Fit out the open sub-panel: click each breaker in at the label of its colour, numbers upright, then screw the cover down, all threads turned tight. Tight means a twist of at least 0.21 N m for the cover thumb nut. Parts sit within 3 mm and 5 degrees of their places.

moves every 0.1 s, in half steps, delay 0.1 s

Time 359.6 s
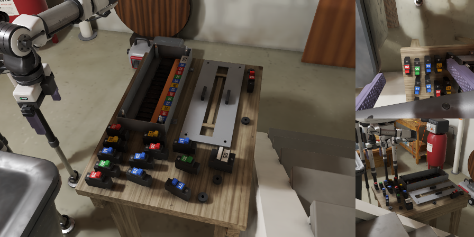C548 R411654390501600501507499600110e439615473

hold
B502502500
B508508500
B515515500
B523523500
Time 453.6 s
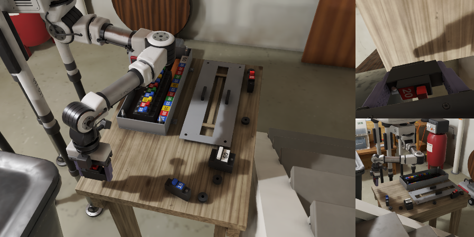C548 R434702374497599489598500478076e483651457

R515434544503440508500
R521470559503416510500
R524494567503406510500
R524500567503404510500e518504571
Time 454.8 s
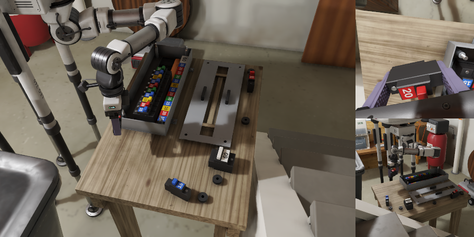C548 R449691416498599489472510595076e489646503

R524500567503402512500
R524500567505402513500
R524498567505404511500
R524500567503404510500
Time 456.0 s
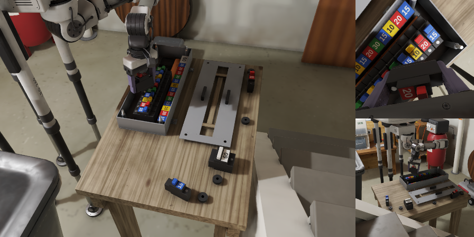C548 R464691458497599489434490426076e465643552

R524500567503404510500
R526498567503402510500
R524498567503402510500
R523500567505404513500
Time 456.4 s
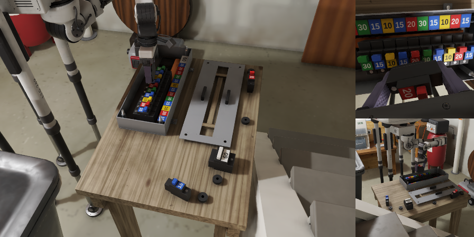C548 R470691473498599488502488401076e450641565

R524500567503404512500
R526500567503404510500e439486527
R524500567503406510500e441486523
R523500565503408510500e448484516
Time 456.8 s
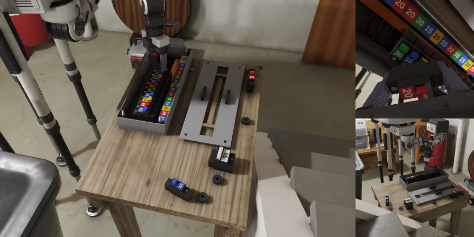C548 R475691488498599488568493427076e436638573

R520502557503420510500
R517506544503438508500
R509516525502464504500
R503522508500486500500
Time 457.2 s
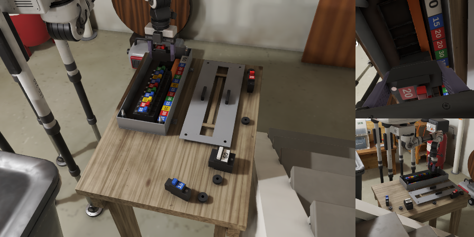C548 R479693499497599489597500475076e425635577

R500514502
R500504500
hold
hold
R500512498502500500500
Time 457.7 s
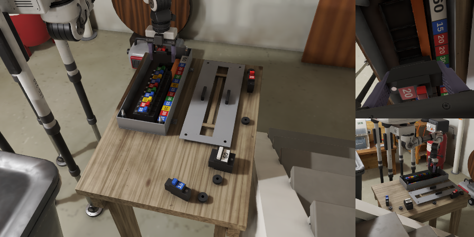C548 R479695499498599488597499476076e425635577

R498526498
R498544498
R498554500
R498554500
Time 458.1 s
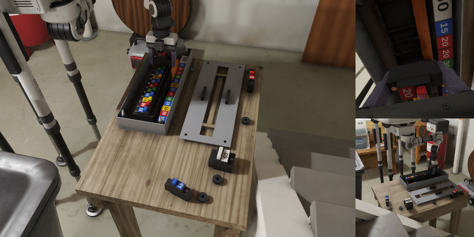C548 R479702499497599489597500476076e426637577

R500548498
R500538498
R500528500
R500524500
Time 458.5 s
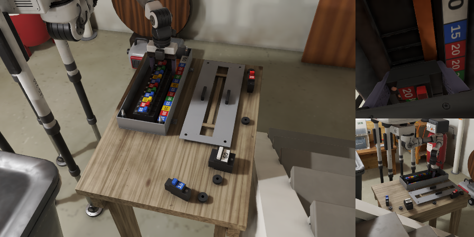C548 R479712499498599489597500476076e427642577

R500522500
R500526498e502520500
R500534498
hold
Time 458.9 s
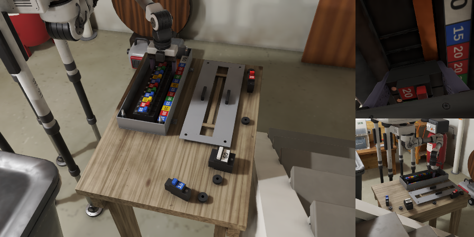C548 R479713499497599490597500476075e428644577

hold
R500530500
R500524498
R500516498
R500506498
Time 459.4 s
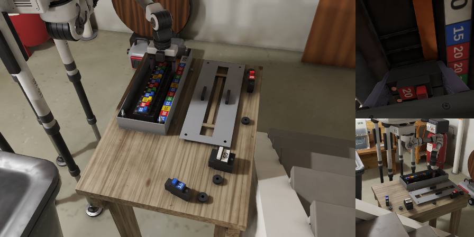C548 R479713499497599490597500476075e428644577

R500504498
R500502498
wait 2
R500504498
R500508498
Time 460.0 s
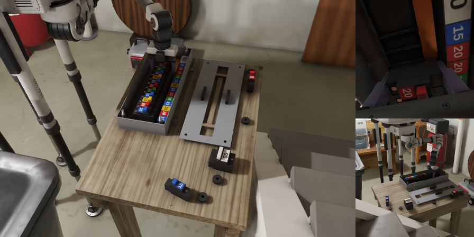C548 R479713499497599490597500475075e428644577

R500514498
R500518498
R500522498
R500528498
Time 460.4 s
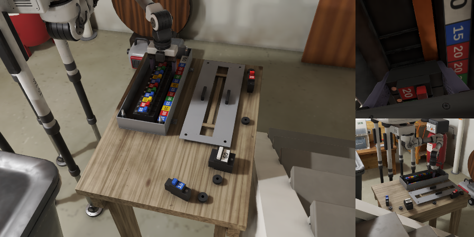C548 R479713499497599490597500475075e428644577

R500532498
R500534498
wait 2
R500532498
R500528498
R500524498
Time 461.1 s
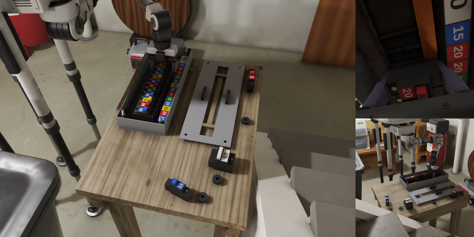C548 R479713499497599490597500475075e428644577

R500520498
R500514498
R500506498
R500504498
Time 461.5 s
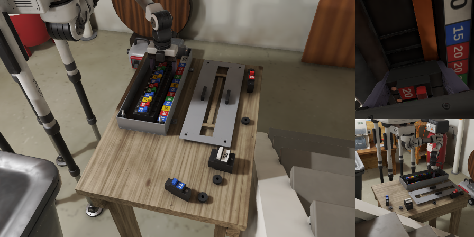C548 R479713499497599490597500475075e428644577

R500502498
hold
hold
R500504498500498500510
R500504498500498500504
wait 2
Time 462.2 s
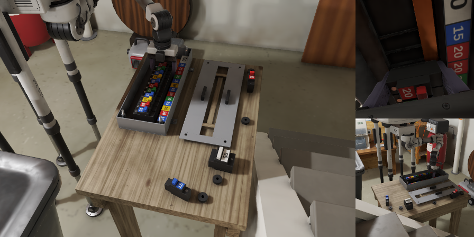C548 R479713499497599490597500475075e428643577

hold
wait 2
R500500500
R500488498
R500472498
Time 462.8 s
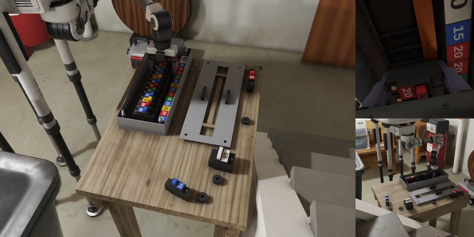C548 R479713498497599490597500476079e428643577

R500442500
R508422501498504498500
R541428493500520496500e528474487
R580450485503540494504e567490474
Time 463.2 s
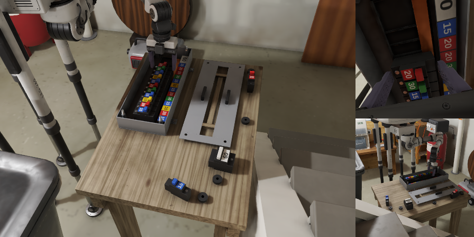C548 R479702498497599489597500475079e427638577

R609474480503552494500
R619492479503558494505
R623500480503560494500
R623502480503562492500
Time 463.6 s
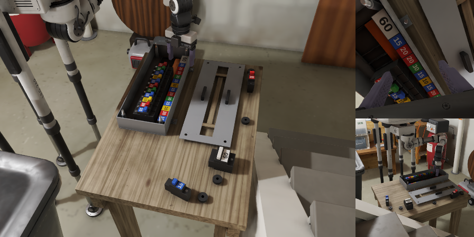C548 R500695495498600492582497443084e444637569

R625502478505562493500
R625502480505560493504
R625502480505560493500
R625502480505562494500
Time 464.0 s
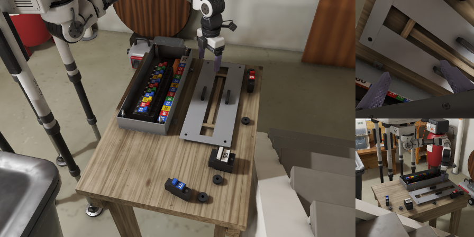C548 R527695490498600495548497412088e463638554

R623500480505562494500
R619502481505558494503
R605502484505550494500
R582502487504540496500
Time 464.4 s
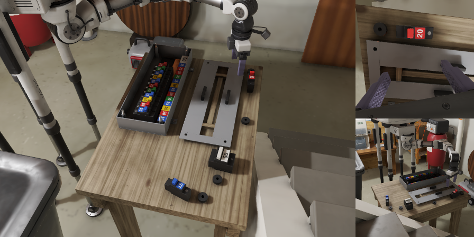C548 R554695485499600498504498400091e478639534

R551510494504524496500
R524518499502512496500
R508516503
hold
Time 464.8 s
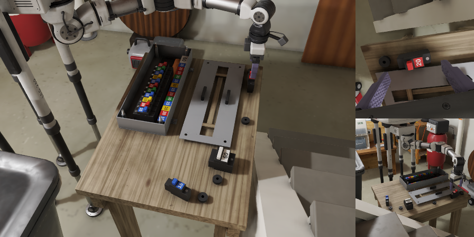C548 R566697483500600500483500401091e484641522

hold
hold
R502508500
R500520500
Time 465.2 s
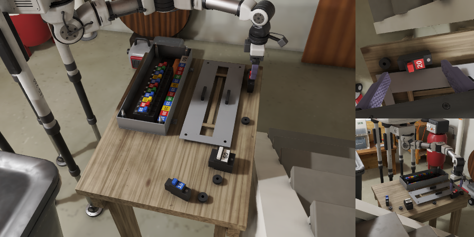C548 R566698483501600500483501401091e484641522

R498540500500500502500
R498556500
R500564500
R500560500500502500474
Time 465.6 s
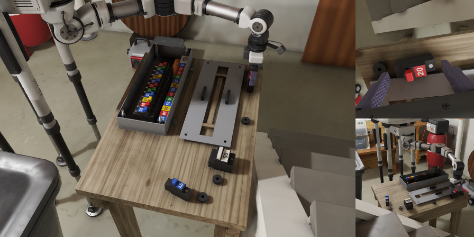C548 R566707483500600500483500401091e484645522

R500546500
R500528500
R500512502
hold
